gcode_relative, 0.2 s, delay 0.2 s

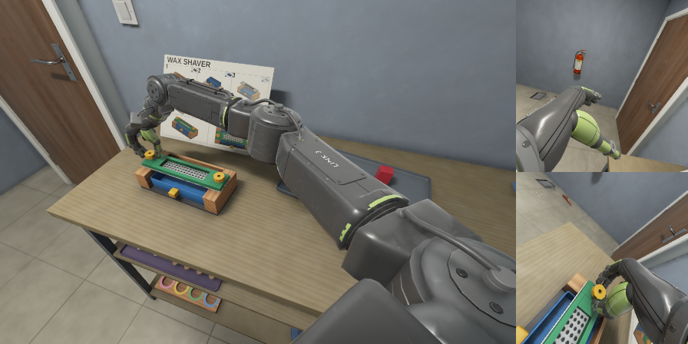R 697 -79 99, 0 0 -100, 74 67 0, 29, tips 15 22 124, 24 66 125, 6 65 126, -10 43 56, -22 42 51. L 463 260 492, 78 -35 -52, -51 -84 -19, 96, tips 15 12 123, 21 -106 124, 4 -106 125, -13 -107 122, -28 -104 102. Base. Head -35 43. Camera 91 -46 513, 60 -41 -69, -57 -82 0

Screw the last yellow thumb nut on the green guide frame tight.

T1 G91 G1 X2.3 Y-1.5 Z0.2 A0.0 B0.0 C0.0 S34.6
T1 M100 (thumb) 0.0 1.0 0.0
T1 M100 (ring) 0.0 0.3 2.4
T1 M100 (little) -0.3 -0.2 0.9
